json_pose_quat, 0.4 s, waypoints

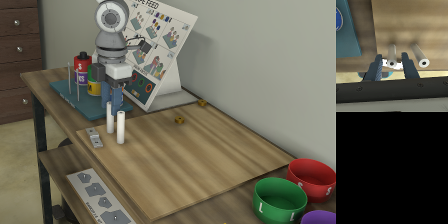R 406 -217 899, -1 0 -100, 8 -100 0, 36. Camera 41 -984 1319, 51 73 -45, 84 -54 7
{"arm": {"position": [0.406, -0.217, 0.899], "rotation": [0.001, -0.999, -0.039, 0.006], "gripper": 0.036}}

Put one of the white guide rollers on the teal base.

{"arm": {"position": [0.407, -0.217, 0.889], "rotation": [0.004, -0.999, -0.039, 0.002], "gripper": 0.012}}
